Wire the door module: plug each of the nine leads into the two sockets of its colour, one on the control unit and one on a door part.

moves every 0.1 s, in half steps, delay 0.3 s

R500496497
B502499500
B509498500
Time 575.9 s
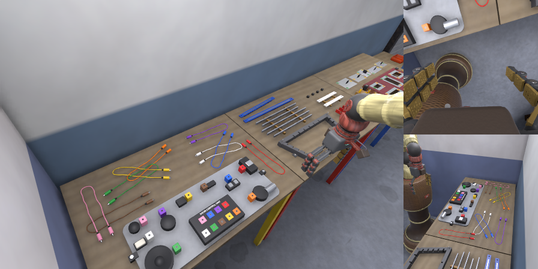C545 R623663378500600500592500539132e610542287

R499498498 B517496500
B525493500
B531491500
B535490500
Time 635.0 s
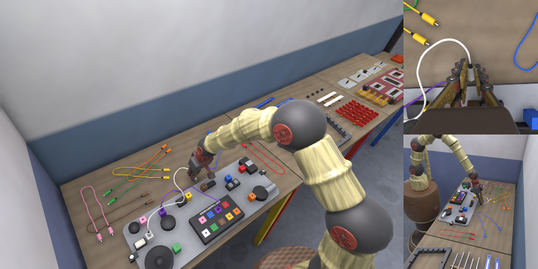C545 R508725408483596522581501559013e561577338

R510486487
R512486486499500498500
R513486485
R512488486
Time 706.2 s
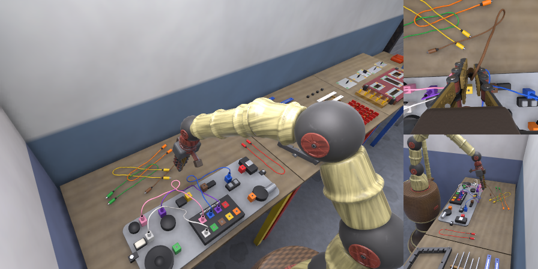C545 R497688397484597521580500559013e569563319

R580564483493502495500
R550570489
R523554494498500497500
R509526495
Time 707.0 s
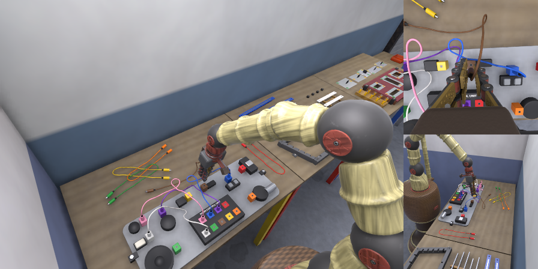C545 R519701393490598514581500559013e575563319

hold
hold
hold
hold
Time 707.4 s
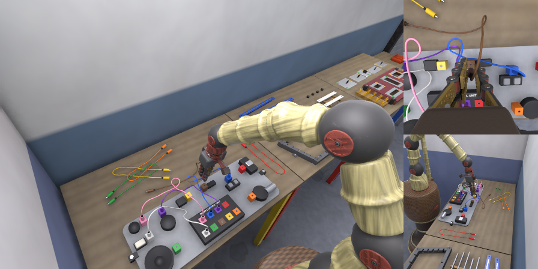C545 R519701393490598514581500559013e575563319

R501502502499500498500
R500508503495500497500
R498516504491500492500
R498524504487500490500
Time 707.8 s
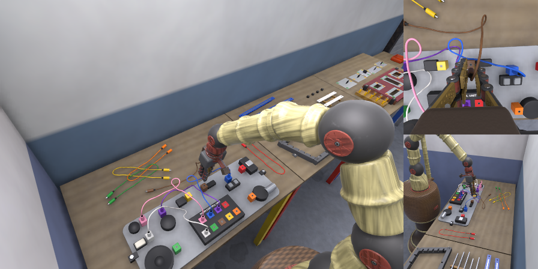C545 R519701393490598514581500559013e575563319

R498526504491500492500
R500524503493500495500
R502520499
R503518498
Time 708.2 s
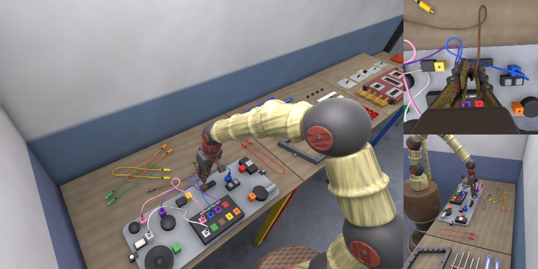C545 R518707394497600506581499559013e569567327

R502516499500500500500
R503514500
R503514500
R503514498
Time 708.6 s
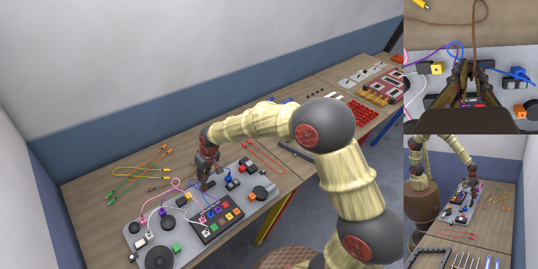C545 R518711394498600505581499559013e567569329

R503516498
R503520498
R503520498
R503518498
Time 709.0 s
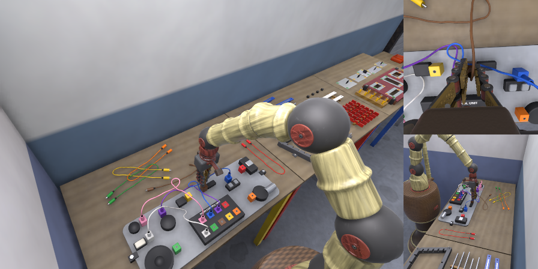C545 R518713394498600505581499559012e566571331

hold
hold
R503508500
R501500502501500502510
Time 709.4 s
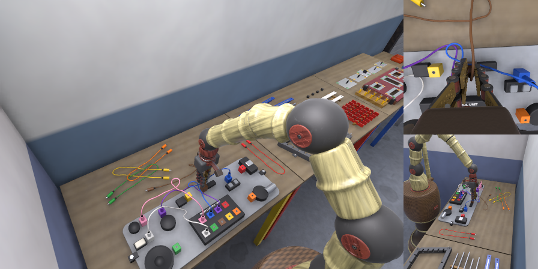C545 R518715394498600505581499559012e565571332

R501498502
hold
hold
hold
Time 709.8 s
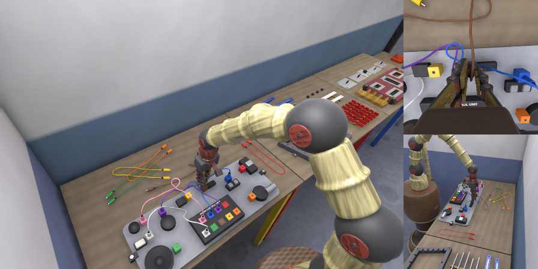C545 R518715394498600504581499559012e565572332

hold
R505494496
R507492492507500505500
R510486487515500509500
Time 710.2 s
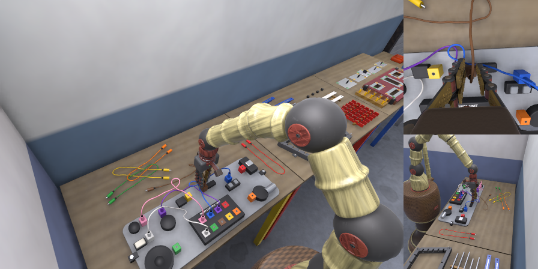C545 R518715395497600505581499559023e566571331

R517464479521500514500
R519440475524500517505
R511412481515506513500
R497398490503514508500
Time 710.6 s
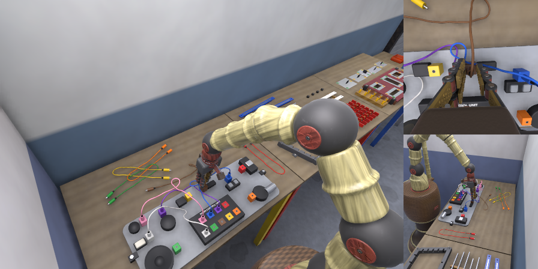C545 R519713393493599512581499559023e568569328

R467410500491536507500
R442434507482558509500
R422462510476576508500
R415480511475584510500
